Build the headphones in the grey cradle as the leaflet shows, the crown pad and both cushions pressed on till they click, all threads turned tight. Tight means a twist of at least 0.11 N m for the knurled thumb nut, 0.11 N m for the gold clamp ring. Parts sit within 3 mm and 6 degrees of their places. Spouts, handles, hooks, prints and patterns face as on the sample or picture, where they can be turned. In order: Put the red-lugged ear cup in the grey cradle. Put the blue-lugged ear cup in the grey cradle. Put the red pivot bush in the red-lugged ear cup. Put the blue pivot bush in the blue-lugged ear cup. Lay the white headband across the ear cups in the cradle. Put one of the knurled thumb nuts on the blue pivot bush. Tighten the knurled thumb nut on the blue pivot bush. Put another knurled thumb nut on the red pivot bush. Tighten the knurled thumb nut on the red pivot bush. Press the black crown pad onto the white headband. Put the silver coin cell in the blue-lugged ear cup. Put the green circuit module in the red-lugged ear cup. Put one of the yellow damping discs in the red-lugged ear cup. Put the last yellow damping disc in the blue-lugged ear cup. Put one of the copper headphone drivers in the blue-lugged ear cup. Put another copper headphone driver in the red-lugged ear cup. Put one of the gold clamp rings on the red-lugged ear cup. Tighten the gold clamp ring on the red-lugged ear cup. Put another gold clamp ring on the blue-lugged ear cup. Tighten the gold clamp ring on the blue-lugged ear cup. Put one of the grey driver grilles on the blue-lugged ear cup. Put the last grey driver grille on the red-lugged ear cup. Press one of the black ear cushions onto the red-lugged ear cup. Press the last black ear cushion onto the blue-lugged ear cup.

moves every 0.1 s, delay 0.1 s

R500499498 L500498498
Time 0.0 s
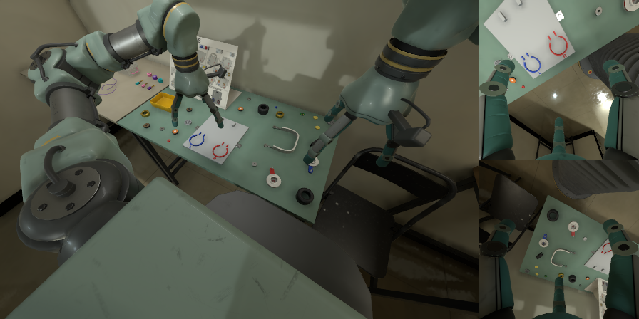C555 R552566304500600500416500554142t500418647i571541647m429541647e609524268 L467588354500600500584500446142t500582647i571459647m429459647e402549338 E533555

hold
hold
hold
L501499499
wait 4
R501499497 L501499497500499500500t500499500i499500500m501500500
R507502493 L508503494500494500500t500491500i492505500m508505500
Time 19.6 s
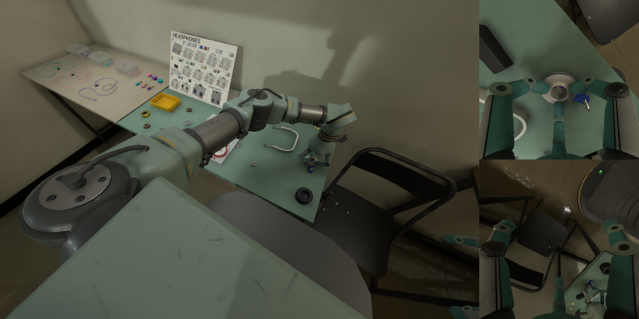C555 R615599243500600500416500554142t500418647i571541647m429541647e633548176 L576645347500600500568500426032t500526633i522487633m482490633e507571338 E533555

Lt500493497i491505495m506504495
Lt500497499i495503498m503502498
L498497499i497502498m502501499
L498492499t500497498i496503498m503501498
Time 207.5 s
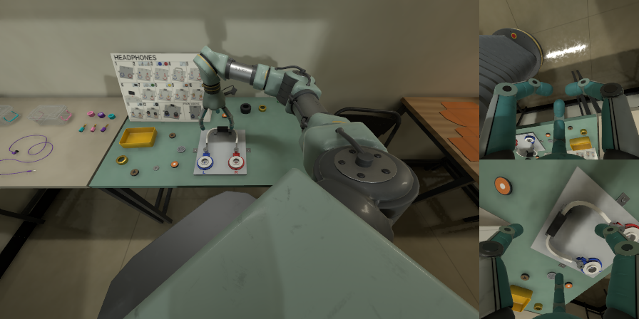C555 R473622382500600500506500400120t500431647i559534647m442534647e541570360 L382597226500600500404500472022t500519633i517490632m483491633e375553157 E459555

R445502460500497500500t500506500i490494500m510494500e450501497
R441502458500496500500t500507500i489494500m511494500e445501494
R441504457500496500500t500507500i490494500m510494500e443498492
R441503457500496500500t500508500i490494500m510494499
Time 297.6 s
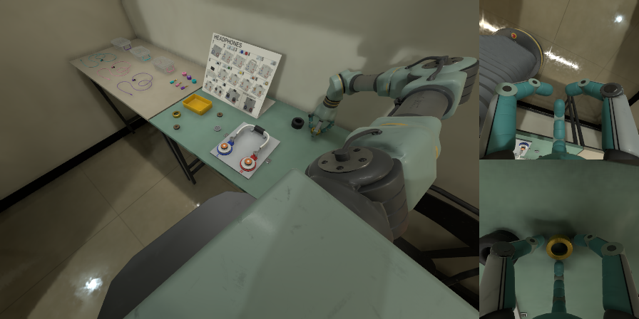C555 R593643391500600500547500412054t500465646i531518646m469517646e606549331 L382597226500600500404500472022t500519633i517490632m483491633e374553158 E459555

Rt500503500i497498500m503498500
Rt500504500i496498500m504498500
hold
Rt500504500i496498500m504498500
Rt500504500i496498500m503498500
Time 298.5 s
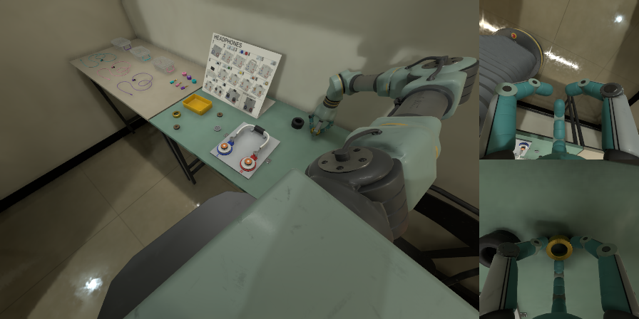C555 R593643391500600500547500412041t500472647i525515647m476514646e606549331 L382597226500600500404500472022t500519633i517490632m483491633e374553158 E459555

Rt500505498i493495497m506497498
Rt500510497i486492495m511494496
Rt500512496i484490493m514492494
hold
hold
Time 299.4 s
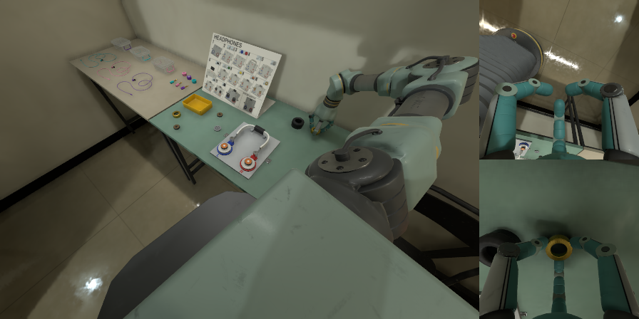C555 R593642391500600500547500412038t500472646i523514646m478513646e606549331 L382597226500600500404500472022t500519633i517490632m483491633e374553158 E459555

R493457491500493501500t500510496i487491494m511493495
R487450486500485501500t500512496i486490494m512492495e512482483
R475451480500476500500e511483483
R463458474500469500500m512493495e509486485
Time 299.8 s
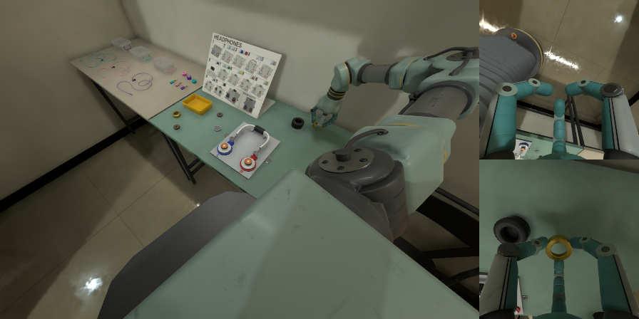C555 R591630389499600500553500415037t500473646i523514646m478512646e610543326 L382597226500600500404500472022t500519633i517490632m483491633e374553158 E459555

R450474469500463500500e505491491
R441488466500459500500e501498498
R436499464500456500500
R434503463500454500500
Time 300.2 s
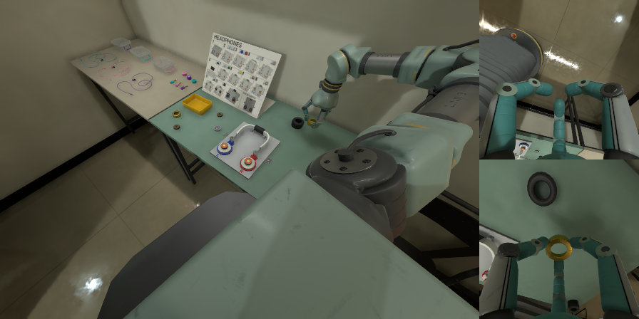C555 R576619380500600500582500443037t500473646i523514646m478512646e612539323 L382597226500600500404500472022t500519633i517490632m483491633e374553158 E459555

R435504462499453500500
R435504463500451501500
R435504463500451501500
R434505463500451501500
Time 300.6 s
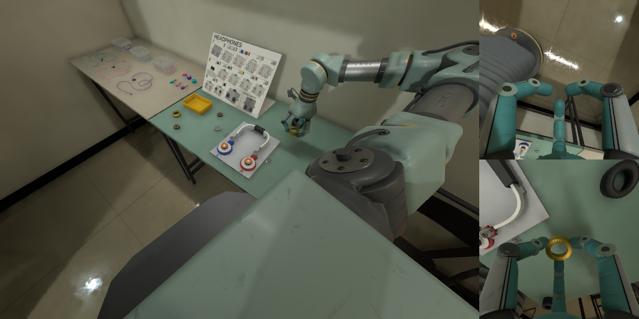C555 R554620367500600500600500495037t500473646i523514646m478512646e609543328 L382597226500600500404500472022t500519633i517490632m483491633e374553158 E459555

R434505463500452500500
R435504463500453500500
R437504464500456500500e453541537
R440503466500458500500
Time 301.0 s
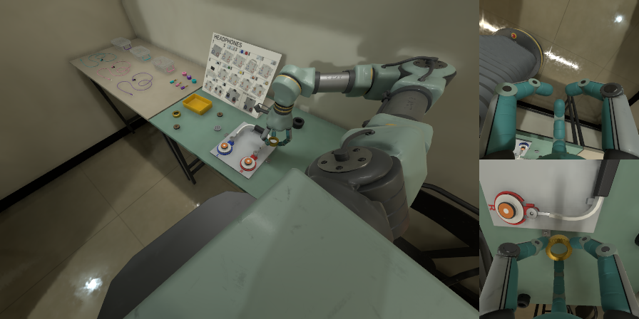C555 R531622355500600500586500550037t500473646i523514646m478512646e599555338 L382597226500600500404500472022t500519633i517490632m483491633e374553158 E459555

R449502472500462500500
R460502478499466501500
R474501484499474501500
R484501489500482501500i487489494
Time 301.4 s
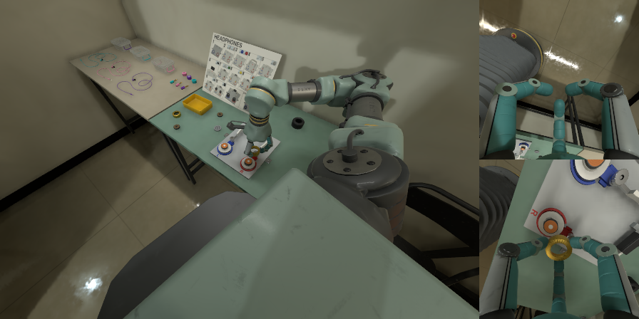C555 R513624345500600500554500584037t500473646i523514646m478512646e583566349 L382597226500600500404500472022t500519633i517490632m483491633e375553158 E459555

R492500494500490500500
R497499497500496500500
Rt500510496i489491495m509494496
Rt500508497i491492496m507495497
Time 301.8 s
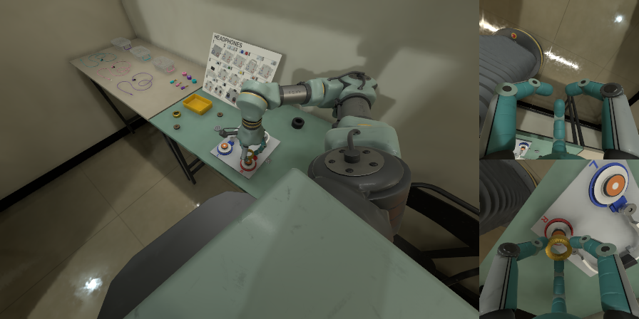C555 R508624342500600500540500592037t500472646i524513646m478512646e578567351 L382597226500600500404500472022t500519633i517490632m483491633e375553158 E459555

hold
Rt500510497i490492496m508495497
Rt500512496i488491495m510494496
Rt500513495i486490494m511493495
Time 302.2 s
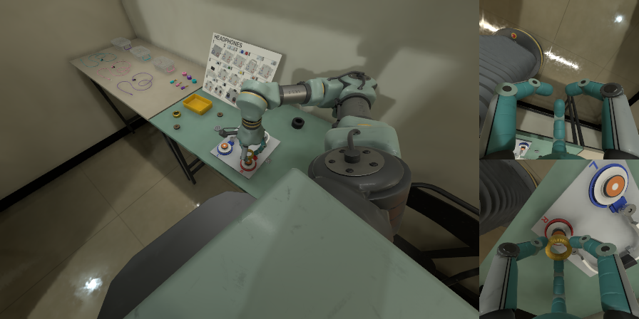C555 R508624342500600500540500592038t500472646i524513646m478512646e578567351 L382597226500600500404500472022t500519633i517490632m483491633e375553158 E459555

hold
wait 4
R501500500
hold
hold
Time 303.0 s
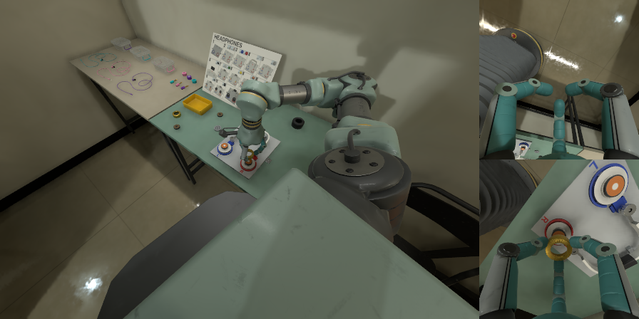C555 R508624342499600500540500592037t500472646i524513646m478512646e578567351 L382597226500600500404500472022t500519633i517490632m483491633e375553158 E459555

hold
R502508499
R502517499
R503523499
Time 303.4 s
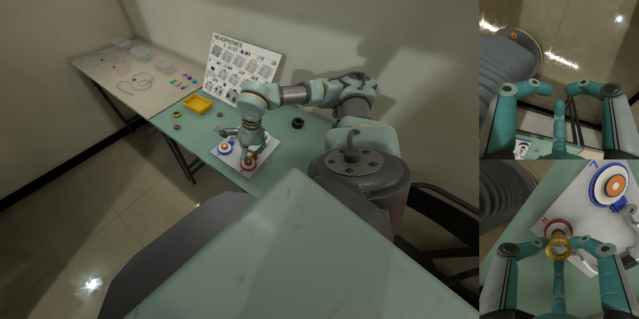C555 R508626342499600500540500592037t500472646i524513646m478512646e579568351 L382597226500600500404500472022t500519633i517490632m483491633e375553158 E459555

R502521499
R501515499
R501510499
R500506499501500500500
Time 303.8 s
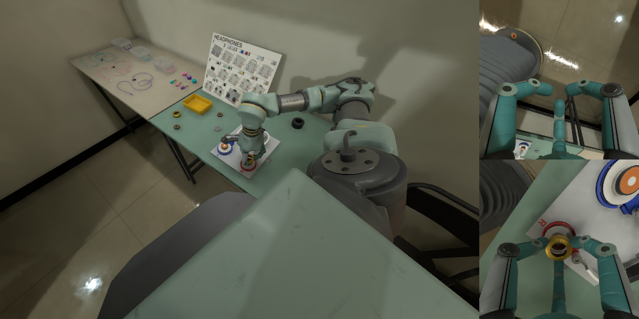C555 R509633342500600500540501592037t500472646i524513646m478512646e579570350 L382597226500600500404500472022t500519633i517490632m483491633e375553158 E459555

R501505500
R501506499
R501507499
R501506499
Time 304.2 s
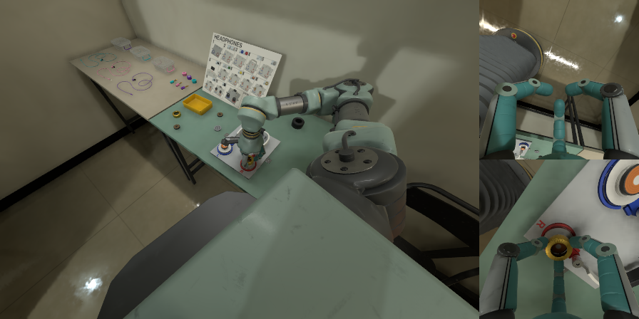C555 R509635342500600500540500592037t500472646i524513646m478512646e579572350 L382597226500600500404500472022t500519633i517490632m483491633e375553158 E459555

hold
hold
hold
R501499500500509500500t501513495i486490493m511492495
R501499500500521500500t501513495i485489493m512492495
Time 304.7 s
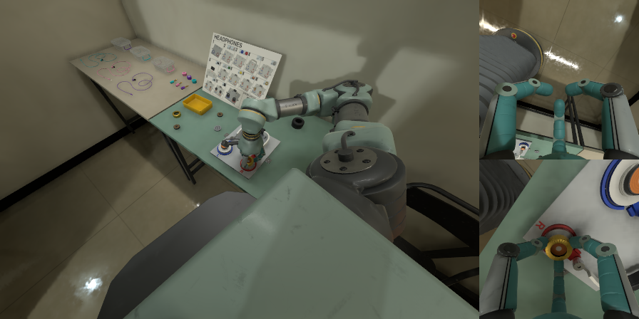C555 R509636342500600501540500592037t500472646i524513646m478512646e579572350 L382597226500600500404500472022t500519633i517490632m483491633e375553158 E459555

R501499500500536500500t501513495
R501499499500549500500t501513495
R501499499499560500500
R501499499499568500500
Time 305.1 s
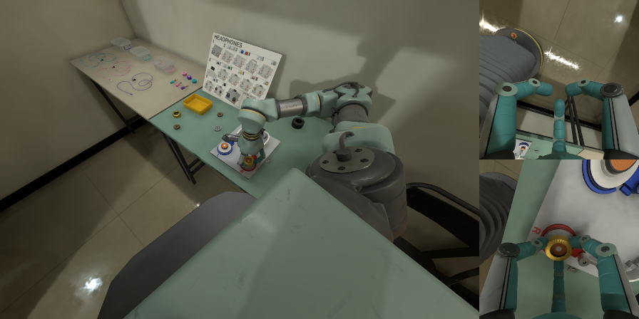C555 R509636342500600501569500573037t500472646i523513646m478512646e579574349 L382597226500600500404500472022t500519633i517490632m483491633e375553158 E459555

R500499499500573500500
R500499499500574500500
R500499498500575500500e498519494
R500499499500575500500
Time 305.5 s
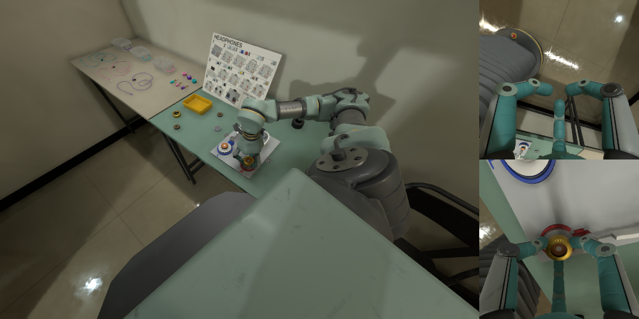C555 R509636342500600500600500500037t500472646i523513646m478512646e579578348 L382597226500600500404500472022t500519633i517490632m483491633e375553158 E459555

R501499499500575500500t501513495i484493494m512490494
R500499499500575500500
R500499500500574500500
R500499499500574500500
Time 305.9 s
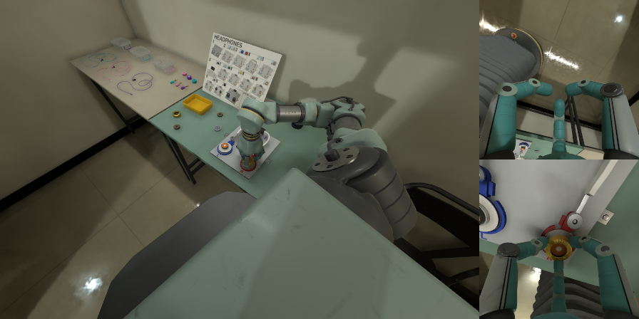C555 R509636342500600500564500423037t500472646i523513646m477512646e579584346 L382597226500600500404500472022t500519633i517490632m483491633e375553158 E459555

R500499500501573500500e495525490
R500499500501573500500e495522491
R500499500501572500500e496514495
R501499500500571500500e498504499
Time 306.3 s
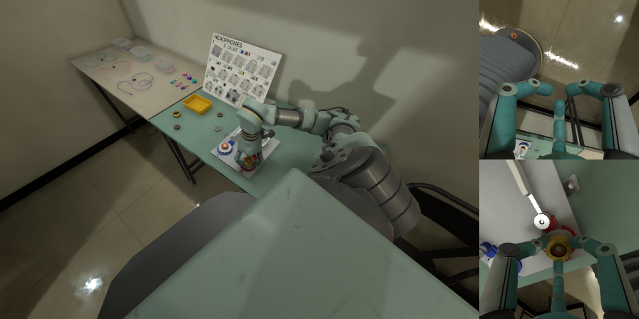C555 R509637342500600500483500402037t500472646i523513646m477511646e577592343 L382597226500600500404500472022t500519633i517490632m483491633e375553158 E459555

R501499500500571500500e499501500
R501499500500571500500e499500500
R501499500501571500500e499499501
R501499500501571500500
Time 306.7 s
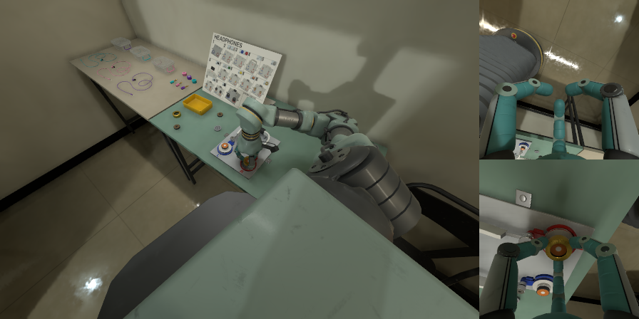C555 R509637342500600500415500447037t500472646i523513646m477511646e577593342 L382597226500600500404500472022t500519633i517490632m483491633e375553158 E459555

R501499500501557500500e498505498
R500499499500534501500
R501499499500514500500t501514495i486490494m513493494
hold
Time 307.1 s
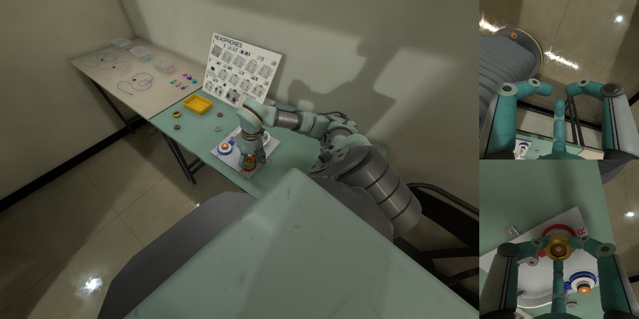C555 R509637342500600500401500513037t500472646i523513646m477511646e577594341 L382597226500600500404500472022t500519633i517490632m483491633e375553158 E459555

hold
R501498500t501511496i488492495m510494496
R501498500500499500500t500505498i494496498m505497498
R501496500500497500500t500499500i500500501m500499500e500494504
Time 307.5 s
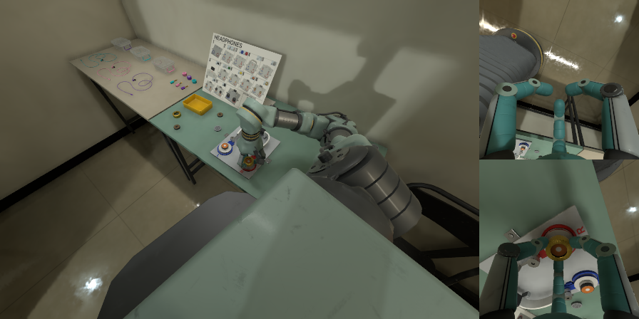C555 R509637342500600500401500516037t500473646i523513646m477512646e577594341 L382598226500600500404500472022t500519633i517490632m483491633e375553158 E459555

R501492500501490500500t500498500i501501500m499501500e501486508
R501487499501481500500t500498500i502501500m498501500e501477513
R501487499500463500500t500497500i503502500m497502500e502472514
R501490499500446500500i503501500
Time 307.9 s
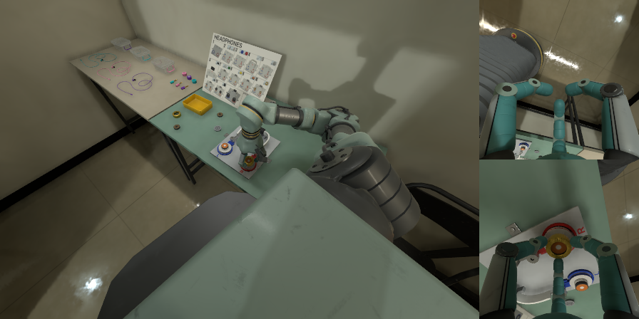C555 R509634342500600501400500502042t500470646i525514647m475513646e577590343 L382597226500600500404500472022t500519633i517490632m483491633e375553157 E459555

R501494499499434500500i503502500m497503500
R501497499499429500500t500499500
R501498499499428500500t500499500m498502500
R501499499500428500500
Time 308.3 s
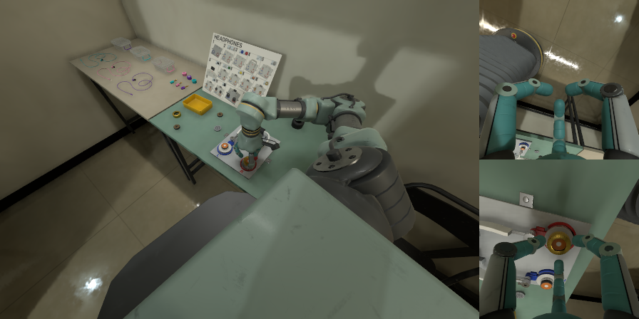C555 R509632342500600500426500433049t500467646i528516647m472516647e578581347 L382597226500600500404500472022t500519633i517490632m483491633e375553158 E459555

R501499499500428500500
R501499499500428500500
R501499500500428500500
R501499500500429500500
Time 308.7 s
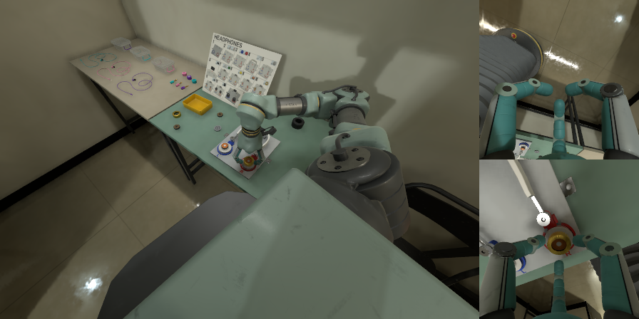C555 R509632342501600500501500400050t500467646i529516647m471516647e578576349 L382597226500600500404500472022t500519633i517490632m483491633e375553158 E459555

R501499499499429500500
R501499499499428500500
R501499499499428500500
R501499500500428501500
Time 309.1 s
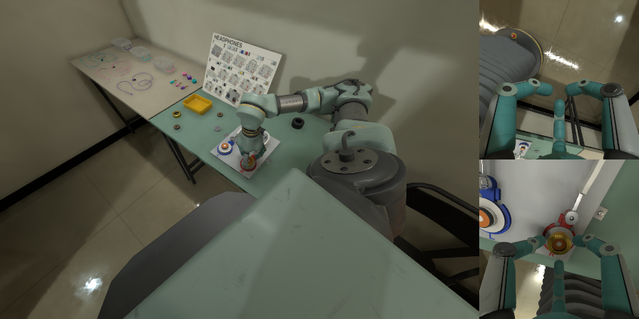C555 R509633342501600500575500434050t500467646i529516647m471516647e578572350 L382597226500600500404500472022t500519633i517490632m483491633e375553158 E459555

R501499499500428501500
R501498499500428501500
R501498499500428500500
R500498500500428500500
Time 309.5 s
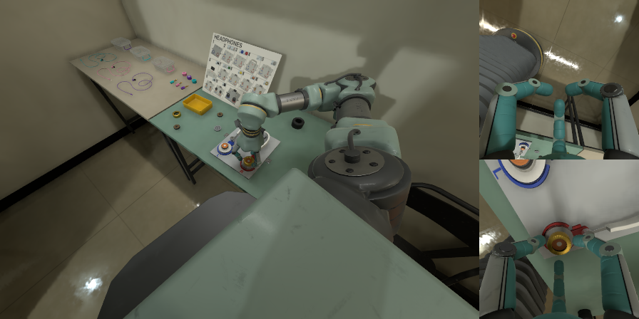C555 R509632342500600500599500513050t500467646i529516647m471516647e579568351 L382597226500600500404500472022t500519633i517490632m483491633e375553158 E459555

R500499500500428500500
R500499500500428500500
R501499499500428500500
R501499499500428500500
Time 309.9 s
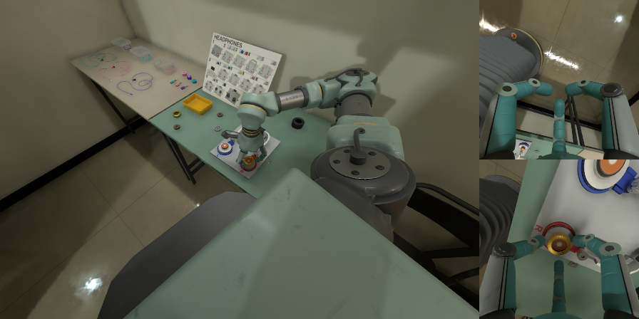C555 R509632342500600500556500583050t500467646i529516647m471516647e578565352 L382597226500600500404500472022t500519633i517490632m483491633e375553158 E459555

R501499499500428500500
R501500500500428500500
R501503500500428500500
R501506500500430500500
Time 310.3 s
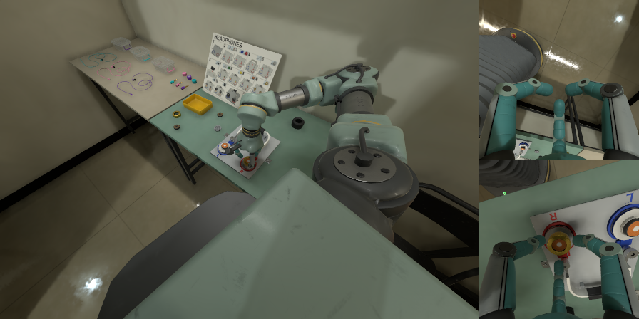C555 R509633342500600500476500597050t500467646i529516647m471516647e578563352 L382597226500600500404500472022t500519633i517490632m483491633e375553158 E459555

R501508499500440500500
R501509499500453500500
R501506499500472500500
hold
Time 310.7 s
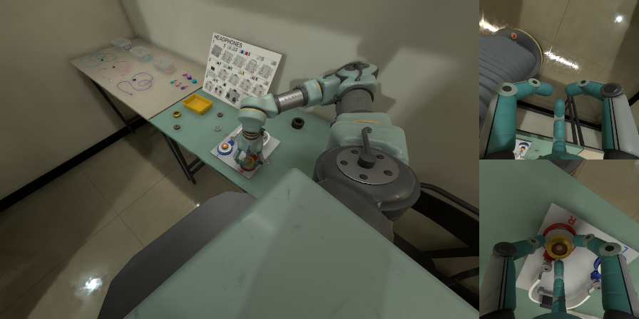C555 R509636342500600500420500560050t500467646i529516647m471516647e577562353 L382597226500600500404500472022t500519633i517490632m483491633e375553158 E459555

R500500499500496500500
hold
hold
R501499500500502500500t500504500i496498500m504498500
R501499500500505500500t500505500
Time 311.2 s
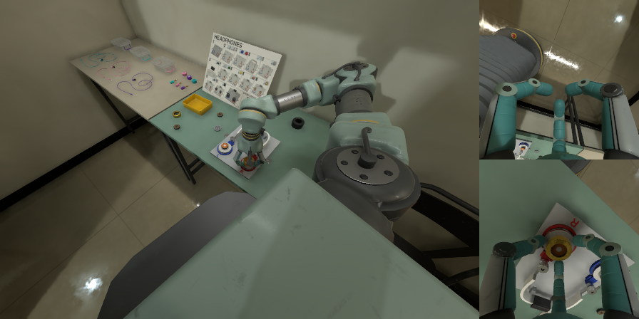C555 R509636342500600500416500554050t500467646i529516647m471516647e577562353 L382597226500600500404500472022t500519633i517490632m483491633e375553158 E459555

R501499500500512500500i496498500m504498500
R501499499500520500500t500505500i496497500m504498500
R501499499500533500500t500505500i496497500m504498500
R501499499500547500500t500499500i499500500m504498500
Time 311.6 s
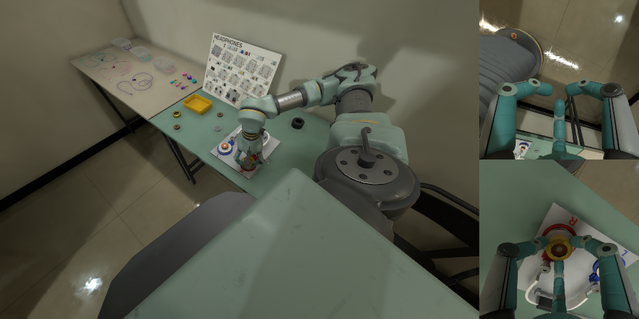C555 R509636342500600500423500564041t500472647i525514647m475514647e577562353 L382597226500600500404500472022t500519633i517490632m483491633e375553158 E459555

R501500499500560500500t500503499i495498498m504497498
R501500500500569500500t500507497i490495496m508494496
R501500499500574500500t500509497i489495496m508494496
R501500499501576500500t500509497i488495495m508492496
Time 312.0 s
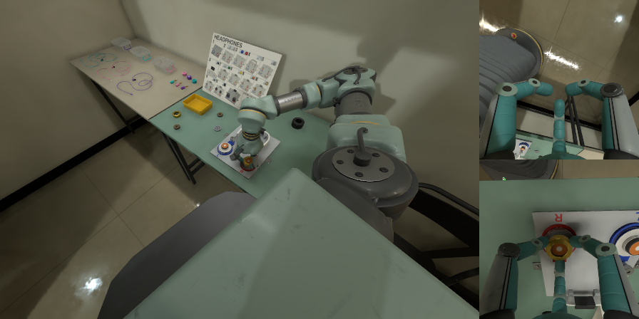C555 R509636342500600500475500597039t500473647i524513647m478515646e577564352 L382597226500600500404500472022t500519633i517490632m483491633e375553158 E459555

R501499499501576500500t500509497i488494495m510492496
R500499499500576500500t500510496i487494495m510492495e500507499
R500499500500576500500i488494495
R500499500500576500500
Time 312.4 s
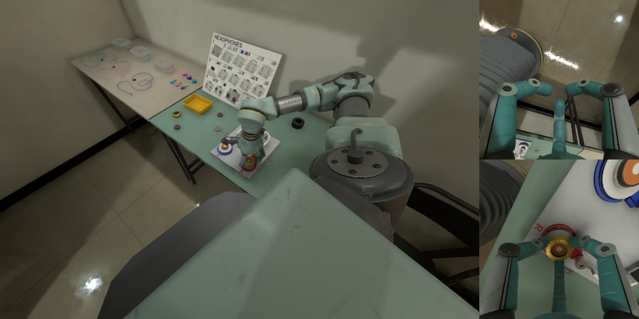C555 R509636342500600500559500580038t500473646i523513646m477514646e578568351 L382597226500600500404500472022t500519633i517490632m483491633e375553158 E459555

R501499500501576500500t500509497
R501499499501576500500
R501499499501576500500
R501499499500575500500
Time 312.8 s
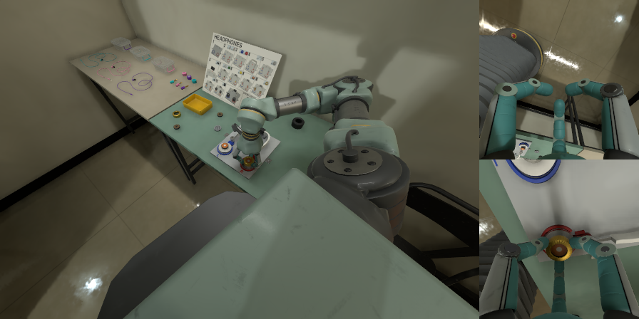C555 R509636342500600500600500504038t500473646i523513646m477514646e578570351 L382597226500600500404500472022t500519633i517490632m483491633e375553158 E459555

R501499499500576500500
R501499500500576500500t500509497i490495496m509492496
R501498500501576500500t500510497i489494496m510491496
R501499499501576500500
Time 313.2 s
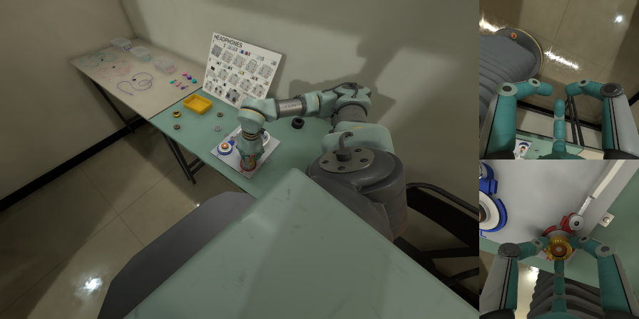C555 R509636342500600500566500425038t500473646i523513646m477514646e579574349 L382597226500600500404500472022t500519633i517490632m483491633e375553158 E459555

R500499499501576500500m511492495
R500499499500576500500
R501499499500576500500
R501499500500576500500
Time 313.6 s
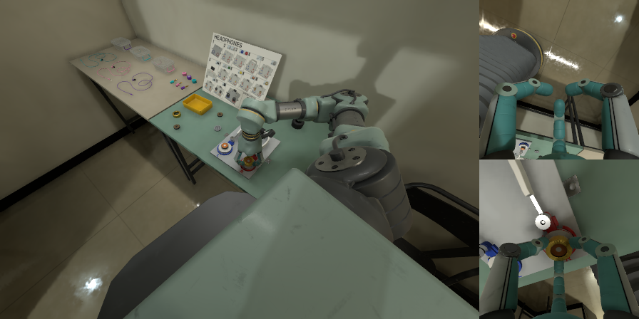C555 R509636342500600500484500401038t500473646i523513646m477513646e579579348 L382597226500600500404500472022t500519633i517490632m483491633e375553158 E459555

R501499499500576500500
R501499500500576500500
R501499499500575500500
R501499499500571500500
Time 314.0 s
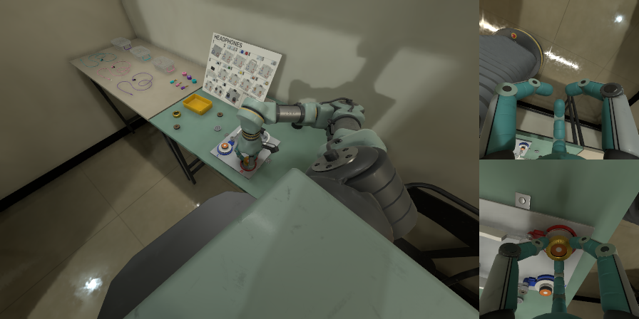C555 R509636342500600500413500451038t500473646i523513646m477513646e579585345 L382597226500600500404500472022t500519633i517490632m483491633e375553158 E459555

R501498499500551500500
hold
R500498500501509500500t500508497i491494496m509492496
R500499499t500506497i493495497m507493497
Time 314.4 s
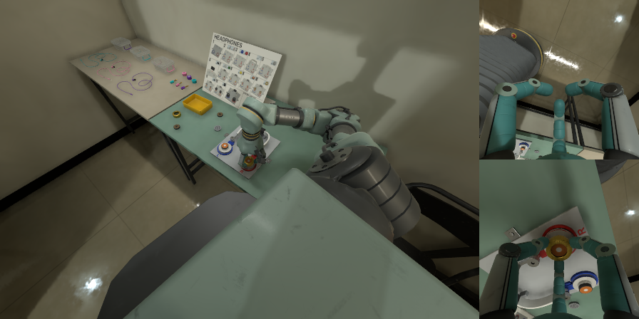C555 R509636342500600500401500515038t500473646i523513646m477513646e578590343 L382597226500600500404500472022t500519633i517490632m483491633e375553158 E459555

hold
R501499499m507494497
Rt500506498i495497498m505496498
R501498499500499500500t500502500i498499500m502499500
R501496500500497500500t500499500i501500500m499500500
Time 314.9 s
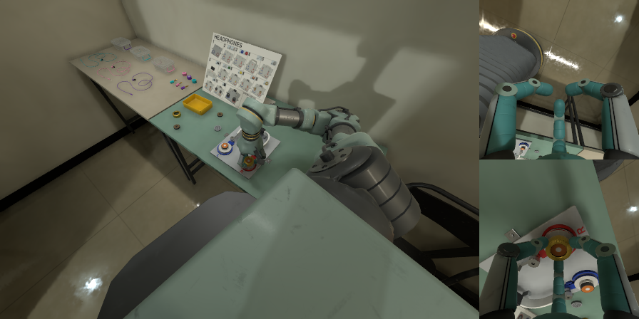C555 R509636342500600501401500516038t500472646i523513646m476513646e578590343 L382597226500600500404500472022t500519633i517490632m483491633e375553158 E459555

R501492500500490500500t500498500i502501500m498501500
R501488500500481500500t500497500i503501500m497501500
R501488499500463500500t500496500i503502500m497502500e501477511
R501490499499446500500t500497500i503502500e502472512
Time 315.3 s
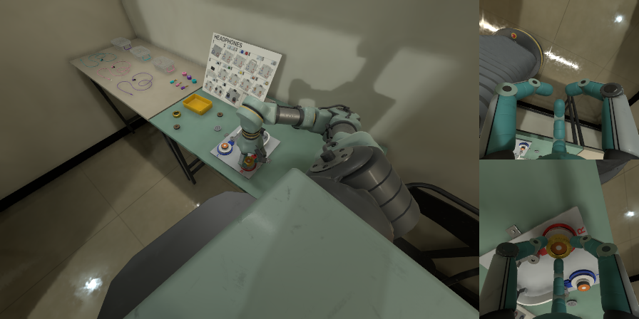C555 R509635342500600501400500506043t500470646i525514647m474514647e578589344 L382597226500600500404500472022t500519633i517490632m483491633e375553158 E459555

R501494499499434500500i503502500m498502500
R501497500499430500500t500499500
R501499500500429500500
R501499500500428500500
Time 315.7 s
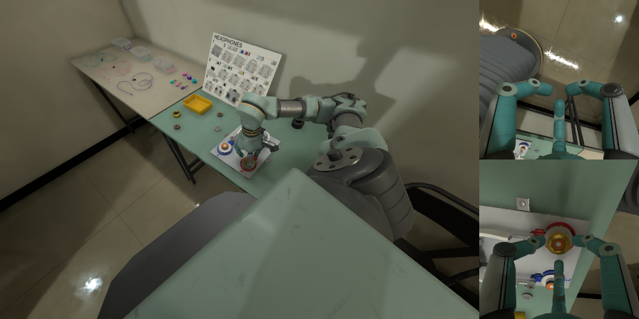C555 R509632342500600500419500441050t500467646i528516647m471516647e578580348 L382597226500600500404500472022t500519633i517490632m483491633e375553158 E459555

R501499499500428500500
R501498499500428500500
R501499499500428500500
R500499499500428500500
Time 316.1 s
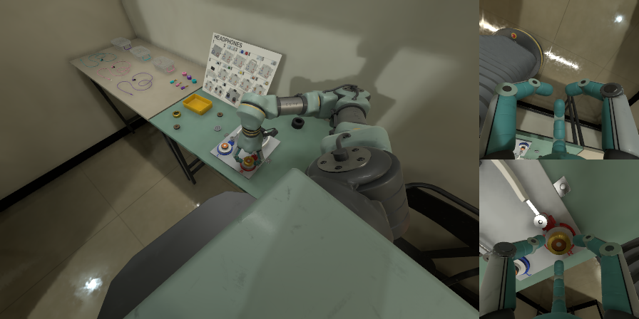C555 R509632342500600500490500401051t500467646i529517647m471516647e579575349 L382597226500600500404500472022t500519633i517490632m483491633e375553158 E459555

R501499499499428500500
R501499500499428500500
R501499500500428500500
R501499499500428500500
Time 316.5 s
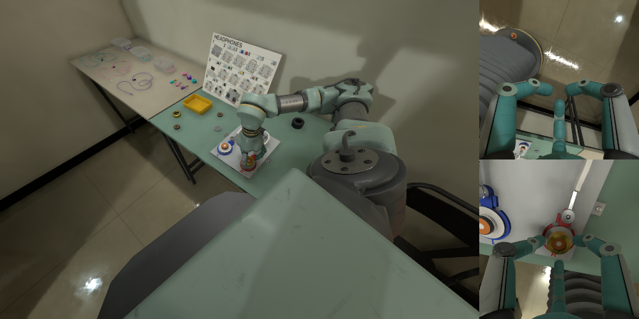C555 R509632342500600500568500427051t500467646i529517647m471516647e579571350 L382597226500600500404500472022t500519633i517490632m483491633e375553158 E459555

R500498499500428500500
R501498499500428500500
R500499500500428500500
R501499500500428500500
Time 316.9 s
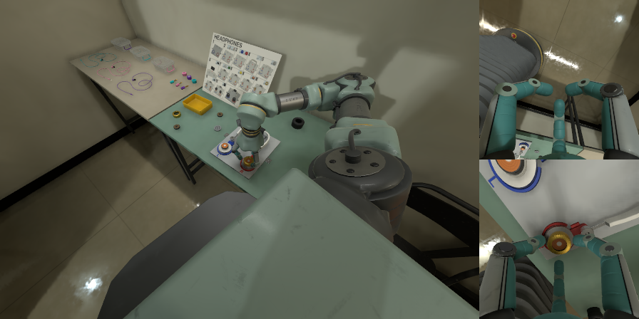C555 R509632342500600500600500502051t500467646i529517647m471516647e578568351 L382597226500600500404500472022t500519633i517490632m483491633e375553158 E459555

R501499500499428500500
R501499499499428500500
R501499499499428500500
R500499499500428500500
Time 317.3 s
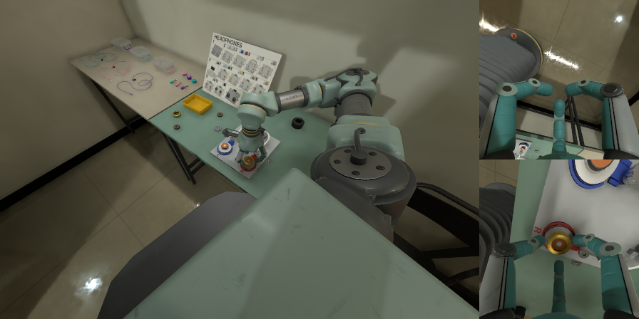C555 R509632342500600500565500576051t500467646i529517647m471516647e578565352 L382597226500600500404500472022t500519633i517490632m483491633e375553158 E459555

R501499499500428500500
R501499499500428500500
R501502500500428500500
R501506500500430500500
